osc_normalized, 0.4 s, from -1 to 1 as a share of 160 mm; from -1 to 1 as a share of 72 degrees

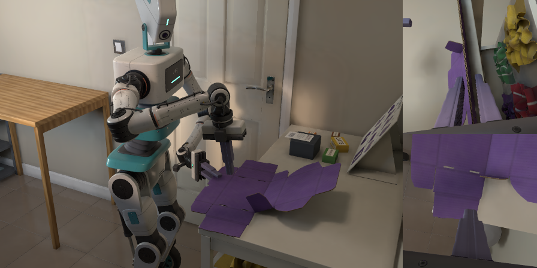R 481 -408 1041, 14 8 -99, 99 -7 14, 0. L 368 -119 840, 78 -63 0, 0 0 -100, 20. Base. Camera 758 -1633 1694, -27 88 -39, 96 29 0

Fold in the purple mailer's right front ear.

[0.000, 0.000, 0.000, 0.000, 0.000, 0.000, 1.00, -0.005, 0.000, 0.000, 0.000, 0.000, 0.000, 0.96, 0.000, 0.000, 0.000]
